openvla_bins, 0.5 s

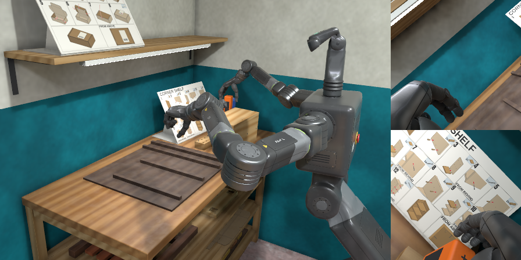R 193 -182 1957, -2 94 34, -92 -15 37, 79, tips 15 0 124, 21 93 125, 4 93 125, -12 94 122, -28 95 107. L -76 0 1234, -33 74 58, 63 63 -45, 38, tips 15 -20 124, 24 -73 125, 6 -73 125, -10 -40 66, -21 -39 60. Base. Camera 689, 3 -94 -34

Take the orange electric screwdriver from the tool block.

127 164 140 129 128 129 195 128 129 128 128 128 128 128 126 128 128 128 128 128 128 128 128 128 128 128 128 128 102 128 128 128 128 128 128 128 128 128 128 128 128 128 128 128 128 128 128
